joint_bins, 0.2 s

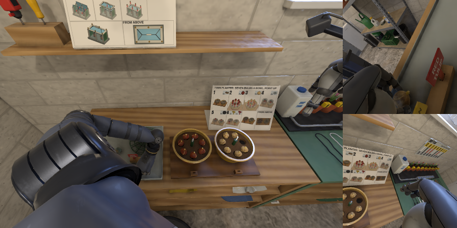R joints 98 20 -70 97 -116 102 -111, 553 -27 538, 0 0 -100, 100 0 0, 96, tips 15 -12 123, 21 106 124, 4 106 125, -13 107 122, -28 104 102. L joints 9 61 -53 100 -106 88 39, 217 350 32, 0 -1 -100, 99 14 0, 16, tips 15 -25 124, 15 -68 125, 6 -44 70, -9 -40 61, -21 -40 55. Torso joints 924. Base. Head 43 47. Camera 108 55 775, 49 46 -74, 68 -73 0

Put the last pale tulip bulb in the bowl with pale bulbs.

128 128 128 128 128 128 128 255 128 128 128 128 128 128 128 128 128 128 128 128 128 128 128 128 135 132 138 136 130 139 2 128 128 128 128 128 128 128 128 126 128 128 127 128 128 127 128 128 128 128 128 128
